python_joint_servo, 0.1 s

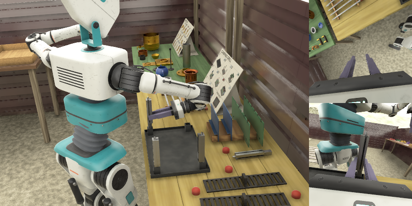R joints 66 36 -104 69 -22 90 -123, 318 -84 113, -69 70 -17, 71 70 0, 26. L joints 111 78 -95 124 -88 91 -14, 405 340 275, 25 0 -97, -84 -49 -21, 42. Torso joints 392. Base. Camera -848 -1127 920, 68 59 -43, 63 -77 -6
right.servo_j([1.147, 0.620, -1.811, 1.199, -0.382, 1.564, -2.153])
right.gripper.move(0.026)
left.servo_j([1.943, 1.368, -1.654, 2.171, -1.530, 1.591, -0.253])
left.gripper.move(0.042)
torso.move(0.392)
base.move(0.000, 0.000, 0.000)

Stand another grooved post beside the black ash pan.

right.servo_j([1.108, 0.587, -1.809, 1.133, -0.394, 1.580, -2.188])
right.gripper.move(0.000)
